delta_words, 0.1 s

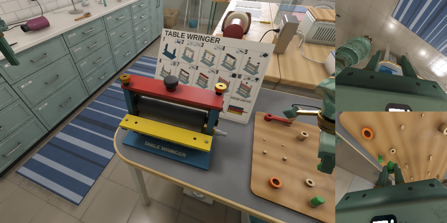R 390 375 188, 30 93 -23, 60 1 80, 16. L -414 212 369, -1 100 0, 7 0 100, 54. Base. Head 7 45. Camera 499, 0 71 70, 100 0 0

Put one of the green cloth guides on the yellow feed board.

R left 46 up 21 away 4 ccw 10 close 16 L right 0 B500500500 E500500
